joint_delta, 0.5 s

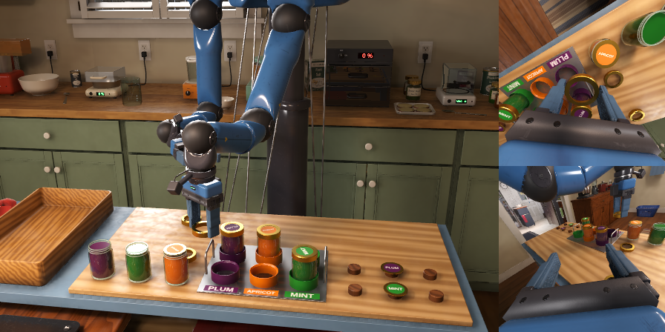R joints -28 -5 105 73 -60 107, 383 157 184, 8 98 -17, 100 -8 0, 86. L joints 25 40 68 0 -108 158, 600 457 152, 0 0 -100, 5 -100 0, 59. Torso joints 726. Base. Camera 1239 1386 731, -60 -71 -36, -76 65 -2

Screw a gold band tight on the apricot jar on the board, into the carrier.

L449587322503598591490 B500500500
